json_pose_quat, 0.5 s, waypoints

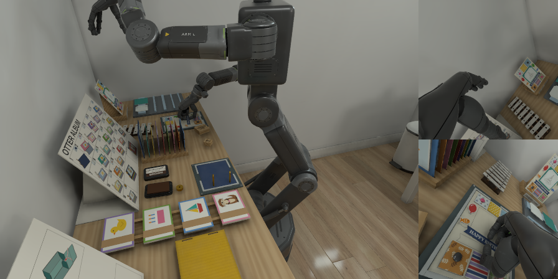R 329 -146 802, 0 0 -100, 96 28 0, 3, tips 18 33 106, 18 59 108, 7 44 68, -10 40 61, -21 39 55. L 562 -6 1267, 1 -5 -100, -100 6 -2, 96, tips 15 12 123, 21 -106 124, 4 -106 125, -13 -107 122, -28 -104 102. Base. Camera 56 984 1419, 12 -83 -54, -99 -11 -5
{"right": {"position": [0.329, -0.146, 0.802], "rotation": [0.001, 0.601, 0.799, 0.002], "gripper": 0.003, "thumb": [0.018, 0.033, 0.106], "index": [0.018, 0.059, 0.108], "middle": [0.007, 0.044, 0.068], "ring": [-0.010, 0.040, 0.061], "little": [-0.021, 0.039, 0.055]}, "left": {"position": [0.562, -0.006, 1.267], "rotation": [0.013, 0.686, -0.727, 0.024], "gripper": 0.096, "thumb": [0.015, 0.012, 0.123], "index": [0.021, -0.106, 0.124], "middle": [0.004, -0.106, 0.125], "ring": [-0.013, -0.107, 0.122], "little": [-0.028, -0.104, 0.102]}, "base": [0.000, 0.000, 0.000]}

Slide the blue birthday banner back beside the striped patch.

{"right": {"position": [0.326, -0.147, 0.800], "rotation": [0.001, 0.602, 0.799, 0.000], "gripper": 0.000, "thumb": [0.018, 0.038, 0.104], "index": [0.019, 0.054, 0.105], "middle": [0.007, 0.045, 0.063], "ring": [-0.010, 0.042, 0.056], "little": [-0.021, 0.041, 0.052]}, "left": {"rotation": [0.014, 0.686, -0.727, 0.024]}}
